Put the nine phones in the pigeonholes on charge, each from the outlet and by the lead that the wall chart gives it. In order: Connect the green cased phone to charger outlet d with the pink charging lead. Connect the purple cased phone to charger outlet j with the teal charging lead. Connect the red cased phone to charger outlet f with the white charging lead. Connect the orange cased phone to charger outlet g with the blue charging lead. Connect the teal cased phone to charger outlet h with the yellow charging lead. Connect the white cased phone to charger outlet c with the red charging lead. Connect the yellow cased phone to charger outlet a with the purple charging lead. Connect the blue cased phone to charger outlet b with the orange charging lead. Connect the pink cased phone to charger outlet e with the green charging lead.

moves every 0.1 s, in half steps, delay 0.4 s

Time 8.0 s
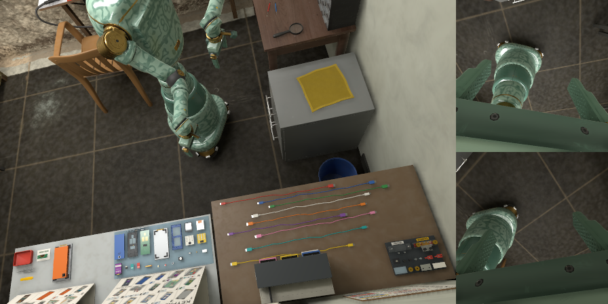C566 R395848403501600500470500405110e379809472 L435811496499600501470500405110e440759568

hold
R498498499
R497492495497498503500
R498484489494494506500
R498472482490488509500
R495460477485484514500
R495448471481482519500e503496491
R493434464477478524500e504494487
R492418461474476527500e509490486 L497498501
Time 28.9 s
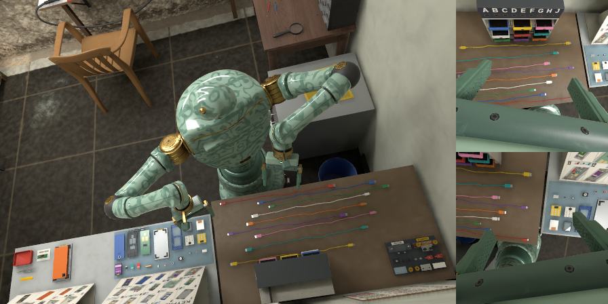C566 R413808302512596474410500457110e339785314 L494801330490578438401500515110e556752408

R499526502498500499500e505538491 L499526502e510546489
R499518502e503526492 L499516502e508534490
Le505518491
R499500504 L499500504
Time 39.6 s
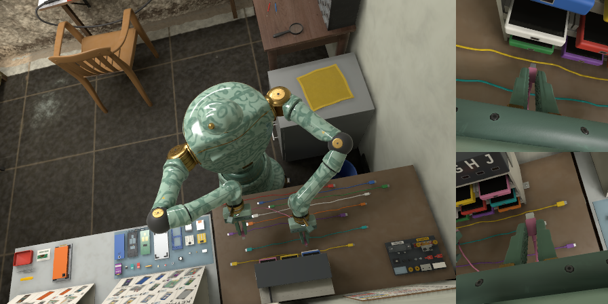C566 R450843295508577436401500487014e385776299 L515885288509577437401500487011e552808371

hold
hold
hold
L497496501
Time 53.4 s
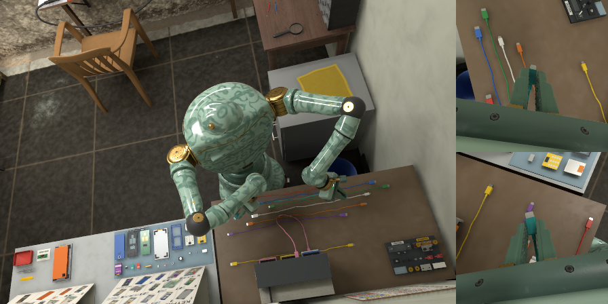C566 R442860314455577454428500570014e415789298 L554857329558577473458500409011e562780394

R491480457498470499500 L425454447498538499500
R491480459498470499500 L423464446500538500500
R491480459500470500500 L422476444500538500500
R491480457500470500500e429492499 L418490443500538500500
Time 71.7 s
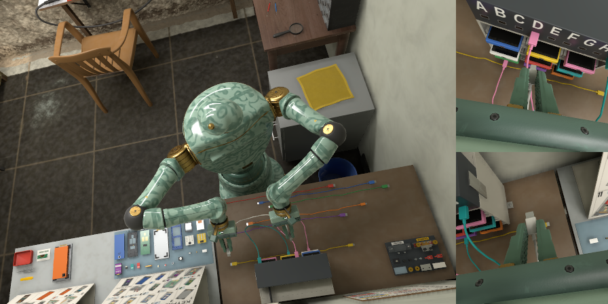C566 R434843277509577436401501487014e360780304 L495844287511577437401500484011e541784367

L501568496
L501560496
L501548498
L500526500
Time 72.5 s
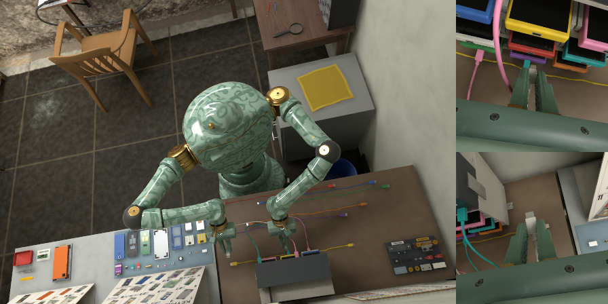C566 R434843277509577436401500487014e360780304 L493874284508577436401500487011e539802361

L508500490
L515502482
L511502480
L506498483
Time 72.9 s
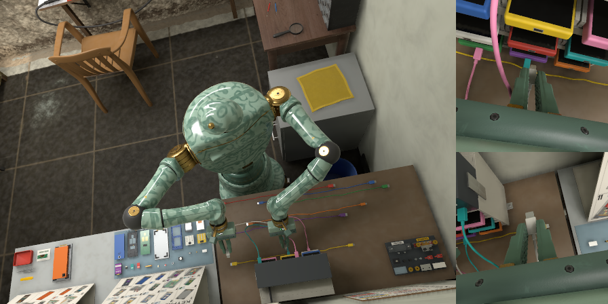C566 R434843277509577436401500487014e360780304 L493874284508577436401500487011e539802361

L501496484
R499498502500498500500 L501498484
L502500482
L502498482
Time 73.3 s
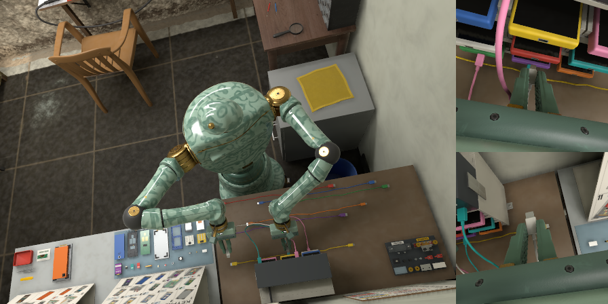C566 R434843277509577436401500487014e360780304 L495875281508577437401500487011e538803361

L504500476
L503500472
hold
L503498480
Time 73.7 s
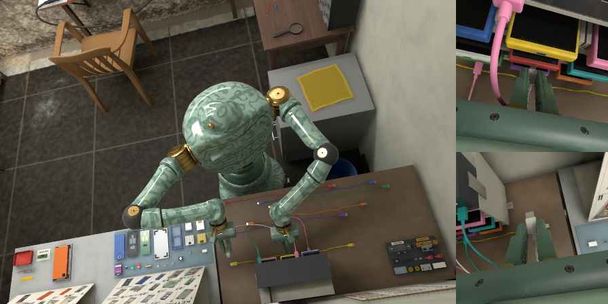C566 R434843277509576436401500486014e360780304 L495874278508577437401500486011e537804360

hold
hold
L502498488
L501498496494500500510
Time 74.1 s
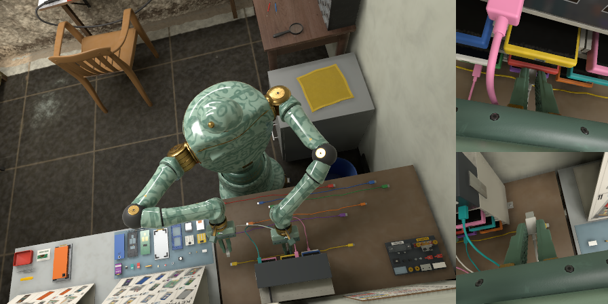C566 R434843278509576436401500486014e360780304 L496874277508578438401500487011e536804359

L501498498494500500508
L499500504
L500486513
L499472521
L497450522
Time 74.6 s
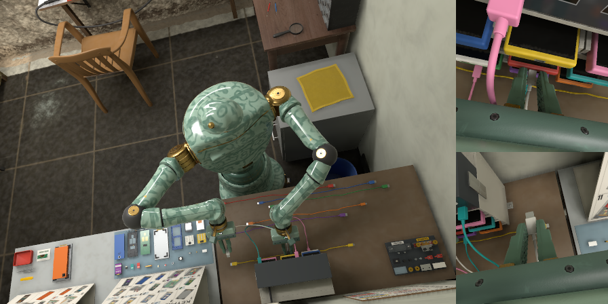C566 R434843277509577436401500486014e360780304 L496874276508577437401500487021e537804359

L495430520
L498414512
R502498501 L500408506
R518498502 L499404502
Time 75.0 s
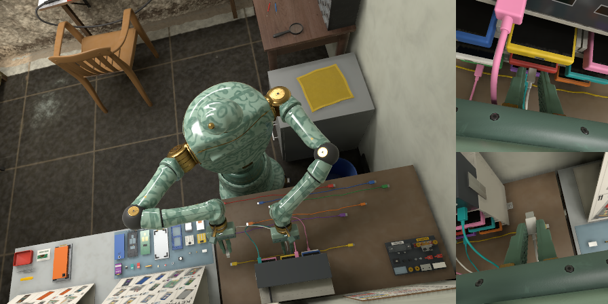C566 R434843277509577436401500486014e360780304 L495871279508576436401499487019e539799361

R536498506 L506412506501498498500
R561496508 L539444528501486498500
R583494511 L575476553500472500500
R597494512 L596492566500464500500
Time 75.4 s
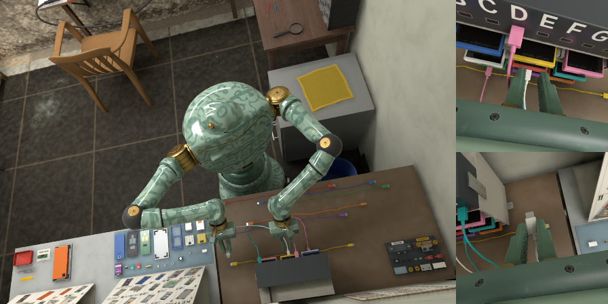C566 R435843277509577436401500486014e362780304 L495852281508576436401499487019e540787365

R601494513500500500500 L599498569500462500500e550488553
R603492514 L599496569500462500500e548490557
R602492511 L599498569502462501506
R602494511498500499500 L599500569500462500500
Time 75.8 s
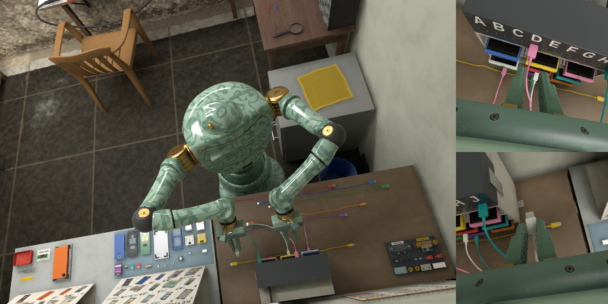C566 R449842279509577436401500486014e380776300 L506841288517576438404500473019e546779374

R596498509 L598508571500462500500
R577512498 L595522568500462500500
R556524485 L592534565501462498500
R533530477 L588546564503462499500
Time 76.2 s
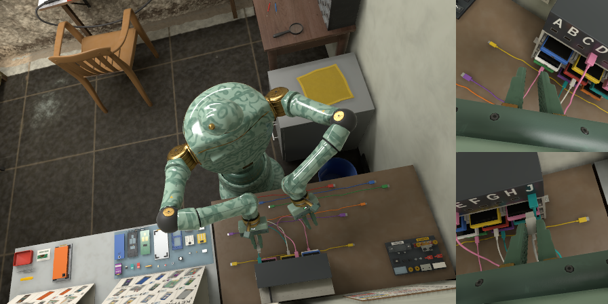C566 R471841281508577436401500487014e403775300 L527841303533577445415499448025e556777386

R518530479 L588550564502462501500
R506518487 L589550566500462500500
R501504496500500500500 L588550566500462500500
L586548565500462500500
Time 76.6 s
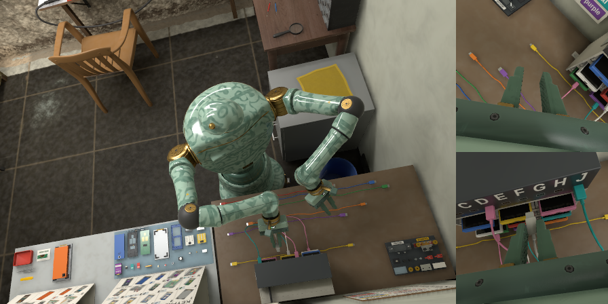C566 R487845280508576436401500487014e416780301 L547846318547576456432499427025e563780397

L586548563501462498500
L586550563501462498500
L584548562500464500500
L584548564500464500500
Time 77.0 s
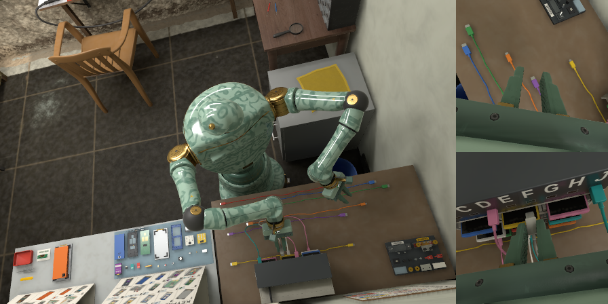C566 R489848278508576436401500487014e417781301 L566857332557577471455499411025e569786405

L581548561500464500500
L569558553500464500500
L554566539500466500500
L528562522500474500500
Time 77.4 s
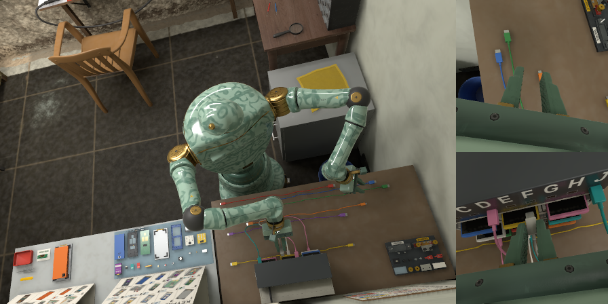C566 R489848278508576436401500487014e417781301 L584868345563577487481499402025e573793413

L508548509500482500500
L497524501
L496506499
L498500499500500500500
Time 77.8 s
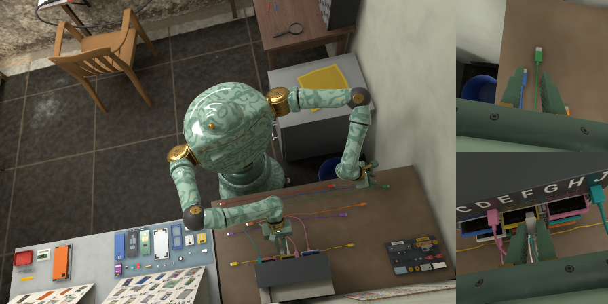C566 R489848278508576436401500487014e417781301 L598881356564577504507500400025e574800412

hold
R498500499
R496498494
R493498489
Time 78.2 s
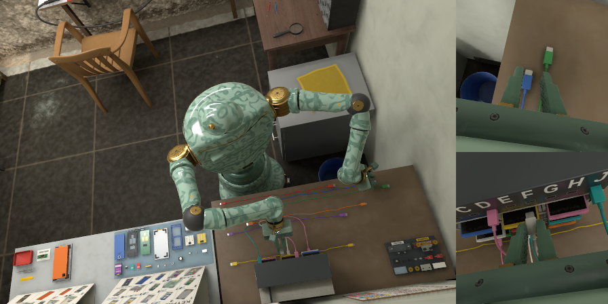C566 R489848278508576436401500487014e417781301 L598886356564577508513500401025e574802410

R494498485
R496498486
R500498487
R502498488
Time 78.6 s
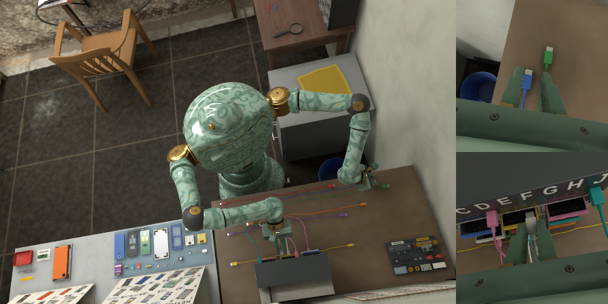C566 R488848277508576436401500487014e416781301 L598886356564577508513500401025e574802410

R501500484
R503500480
R502500475
R503500473
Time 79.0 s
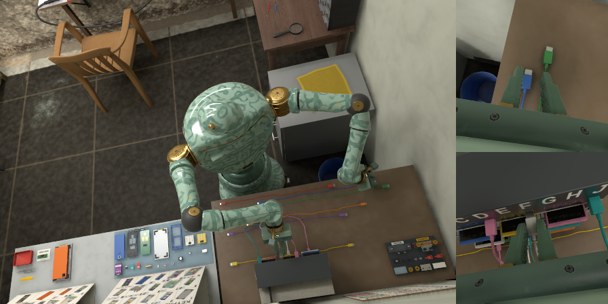C566 R488847274508576436401500487014e415782300 L598886356564577508513500401025e574802410

R501500477
hold
L499500496
hold
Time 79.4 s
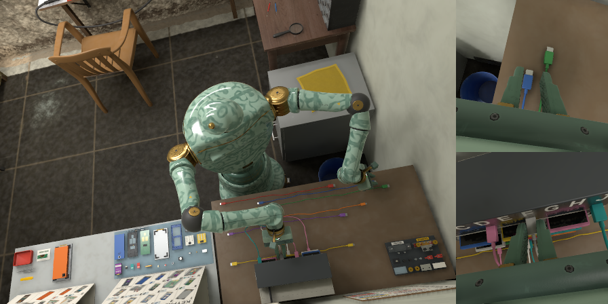C566 R488847272508577437401499487014e415783300 L598886357564577508513500401025e574802410

R501500479
R500500487
R499500496494502498510
R499500497496502499505
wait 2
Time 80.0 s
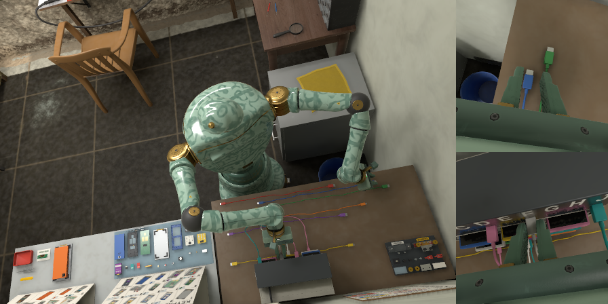C566 R488847272508578438401499487014e415783300 L598886357564577508513500401025e574802410

R501494504
R498480512
R497466522
R490464541500510500500
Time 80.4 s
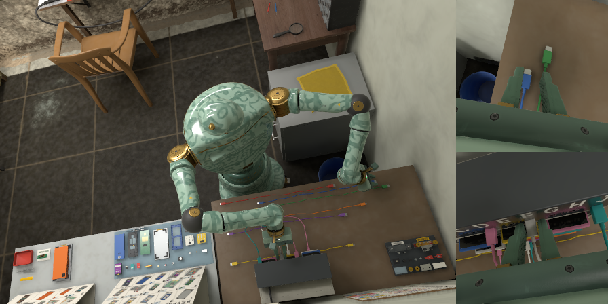C566 R488848271508577436401500488019e415783300 L598886356564577508513500401025e574802410

R484468560500522500500
R478480573500532500500e526472524
R476492578500536500500e538482525
R474498578499538502500e542486527
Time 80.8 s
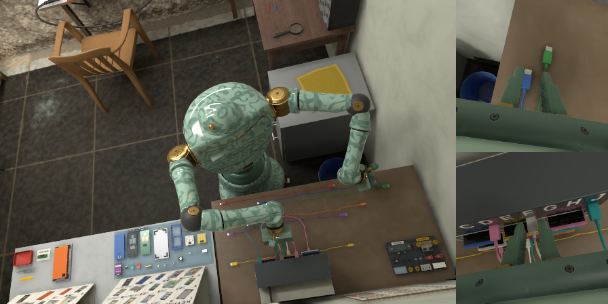C566 R488843274508576436401500488019e415778302 L598886356564577508513500401025e574802410

R474504578501540503506
R477516575502540501500
R477532568500540500500
R478544564500540500500
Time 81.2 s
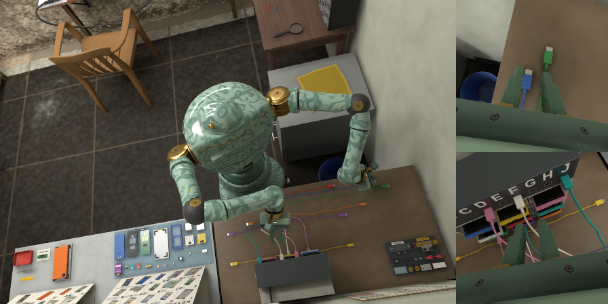C566 R483840290493576436401500512019e422773307 L598886356564577508513500401025e574802410

R479552561502540501500
R480554559502540501500
R480554559500538500500
R480554559500538500500
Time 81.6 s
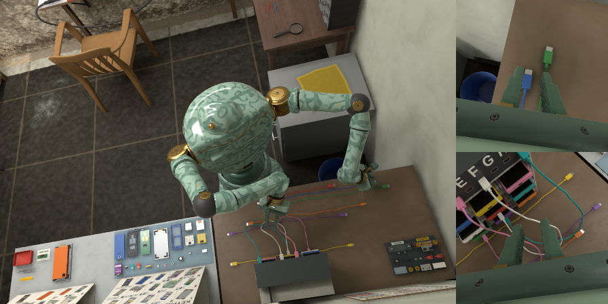C566 R478845305474576441408500540025e432776311 L598886356564577508513500401025e574802410

R481554561500538500500e528560499
R482554559502538501500e524568498
R480556559502538501500
R481556557500538500500
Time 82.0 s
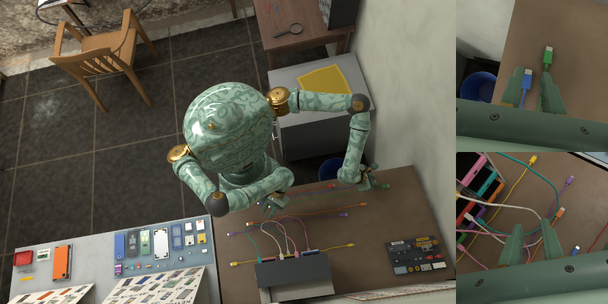C566 R474856318458576451424500565025e440786313 L598886356564577508513500401025e574802410

R484556554500538500500
R488560540500538500500
R492562525500534500500
R494552511500526500500
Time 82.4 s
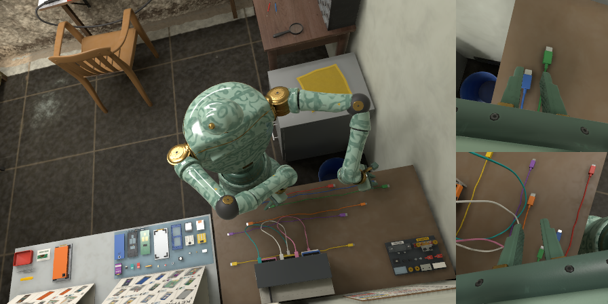C566 R470869331446576465446500584025e444800312 L598886356564577508513500401025e574802410

R497536503501518498500
R499520502501510498500
hold
hold
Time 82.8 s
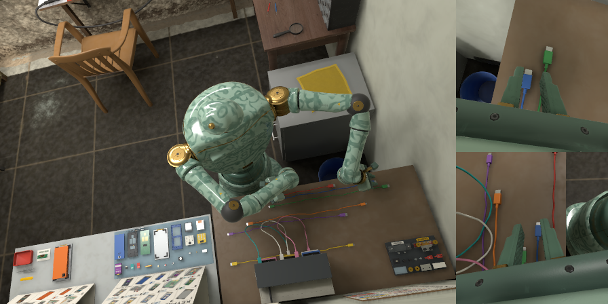C566 R467882338438576480470500595025e445814312 L598886356564577508513500401025e574802410

hold
R498506499500506500497 L497510503501500498497
R496512499500512500500 L492520504
R494520498500516500500 L492526504
